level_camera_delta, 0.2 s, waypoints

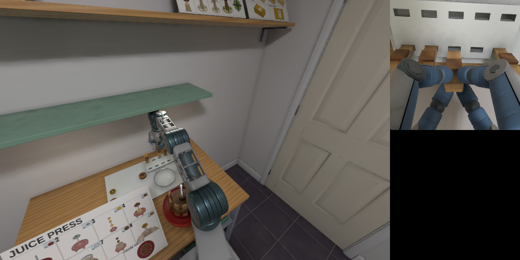R -259 644 756, -12 98 13, -98 -14 15, 14, tips 0 -17 156, 17 0 157, 0 16 157, -16 0 157. Base. Camera 781, 0 56 83, 100 0 0

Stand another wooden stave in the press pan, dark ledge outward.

R525499479503481509486t500512494i480500488m500481489r519500489 B500500500
